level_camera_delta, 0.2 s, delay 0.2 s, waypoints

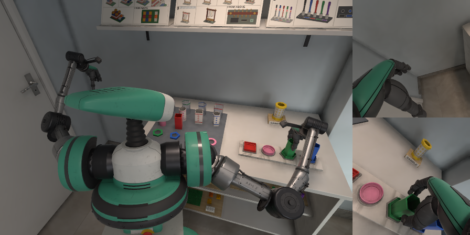R 527 689 692, 1 100 0, 31 0 95, 50, tips 14 14 124, 24 79 126, 6 79 125, -10 42 59, -22 41 53. L -491 497 1043, 0 100 0, 1 0 -100, 96, tips 15 12 123, 21 -106 124, 4 -106 125, -13 -107 122, -28 -104 102. Base. Camera 784, -3 59 81, 100 5 0

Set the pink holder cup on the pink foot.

R490485505500500500501t500499500i500501500m500500500r500499506l501499505 L499501500500500500500 B500500500
